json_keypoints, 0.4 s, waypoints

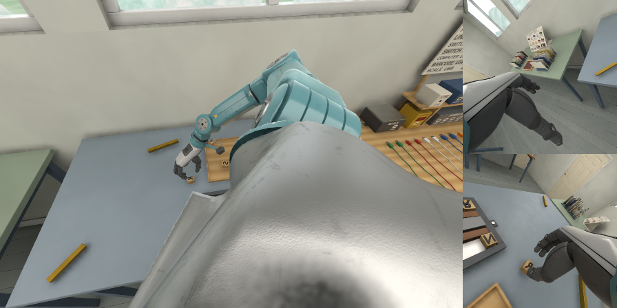R 339 -399 76, -1 1 -100, 67 74 0, 36, tips 15 21 124, 24 72 126, 7 72 126. L 407 309 380, 0 0 -100, -100 0 0, 96, tips 15 12 123, 21 -106 124, 4 -106 125. Base. Head -70 51. Camera 48 -72 686, 22 -60 -77, -94 -34 0
{"right": {"points": [339.5, -400.1, 195.8, 319.8, -420.0, 75.8, 357.2, -378.5, 75.8], "thumb": [14.7, 21.4, 124.5], "index": [24.1, 72.3, 125.6], "middle": [6.8, 72.1, 125.9]}, "left": {"points": [406.7, 309.3, 499.6, 348.7, 309.3, 379.6, 464.7, 309.3, 379.6], "thumb": [15.2, 12.0, 123.1], "index": [21.2, -105.7, 124.2], "middle": [4.1, -106.2, 125.3]}, "base": [0.0, 0.0, 0.000], "head": [-1.219, 0.883]}

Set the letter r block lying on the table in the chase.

{"right": {"points": [359.5, -410.5, 183.8, 338.6, -429.0, 63.7, 380.9, -392.3, 63.8], "thumb": [14.8, 21.1, 124.5], "index": [24.1, 72.7, 125.6], "middle": [6.8, 71.8, 125.8]}, "left": {"points": [406.5, 309.9, 500.4, 348.5, 310.0, 380.4, 464.5, 309.9, 380.4]}, "base": [-0.5, 0.1, 0.000]}
